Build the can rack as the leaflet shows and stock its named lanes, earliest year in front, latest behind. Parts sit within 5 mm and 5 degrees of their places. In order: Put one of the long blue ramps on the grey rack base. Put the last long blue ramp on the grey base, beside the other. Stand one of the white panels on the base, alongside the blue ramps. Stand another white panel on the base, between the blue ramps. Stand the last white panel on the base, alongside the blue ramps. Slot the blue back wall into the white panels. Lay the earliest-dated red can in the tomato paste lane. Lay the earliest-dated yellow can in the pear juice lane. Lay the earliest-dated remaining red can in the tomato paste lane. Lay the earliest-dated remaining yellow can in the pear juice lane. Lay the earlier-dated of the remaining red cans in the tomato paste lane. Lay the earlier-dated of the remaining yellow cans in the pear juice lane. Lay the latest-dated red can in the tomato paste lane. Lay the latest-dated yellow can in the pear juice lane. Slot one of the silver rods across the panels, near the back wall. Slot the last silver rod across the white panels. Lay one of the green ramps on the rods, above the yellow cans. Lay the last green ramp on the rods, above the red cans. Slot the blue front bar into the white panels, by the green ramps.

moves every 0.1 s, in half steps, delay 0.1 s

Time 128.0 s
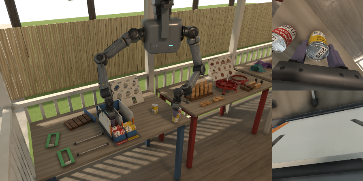C527 R439751594499600500450500587062e423629643 L576753622496600499459497409054e635670678

R498394500 L421442489485500519500
R506388502502500496512 L407432488484498523500
R529404508503502486500 L403428489484498525500
R553424516502502474500 L401426487482500525500
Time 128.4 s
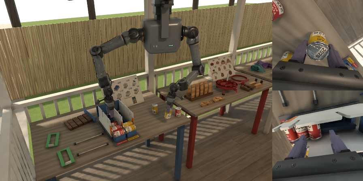C527 R440728595502600500450501587062e415615648 L558740620481598488462482409054e633671680

R584436526503504462500 L401424487480500525500
R603438533505504452500 L401424487482500527500
R613436536506504445500 L401424487482500527500
R617432536506506443500 L399424487482500527500
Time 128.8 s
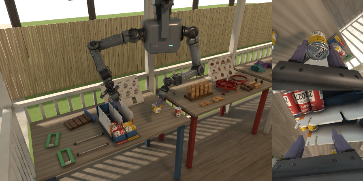C527 R459713601531595502455513588074e411606654 L536723617463589475467462413054e632671677

R613434536506506443500 L403424487482500525500
R605438533504504448500 L407426488482500525500
R590448526503502456500 L417434490484500523500
R576462521504502466500 L431444493487500519500
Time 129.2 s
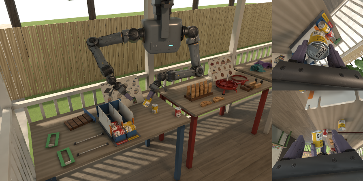C527 R482699608565576503466526590074e408600659 L515707615447577464476445420054e628670670

R557488512502502478500 L451460493491500513500
R541508507 L470476496495500508500
R522510502500500496500 L488488497496500504500
L496496500
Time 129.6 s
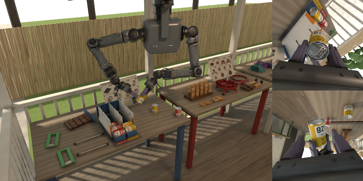C527 R494697611574567503470529591074e409602658 L505699614441569459481439423054e623670665

R500500500
hold
R502502500
R512510501500502498500
R524520502
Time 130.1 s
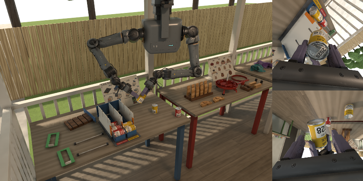C527 R494698611575566503470529591074e409603658 L505699614440569459481439423054e623670665

R534528504
R536530502e513532479
R532528500
R524520498500500500468
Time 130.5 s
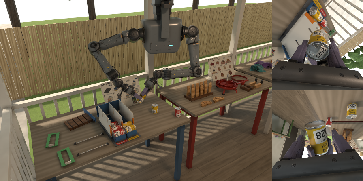C527 R501703611575566503471529591074e411609655 L505699614441569459481439423054e623670665

R514512503
hold
hold
hold
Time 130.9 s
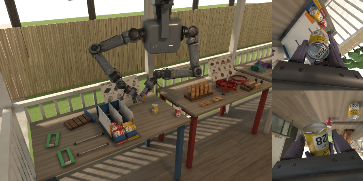C527 R504706611576565503471529591074e412612654 L505699614441569459481439423054e623670665

hold
hold
hold
L500500498500500500520
hold
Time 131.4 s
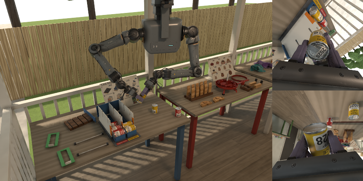C527 R504706611575566503471529591053e412612654 L505699614440569459481439423054e623670665

hold
hold
hold
hold
L502498502
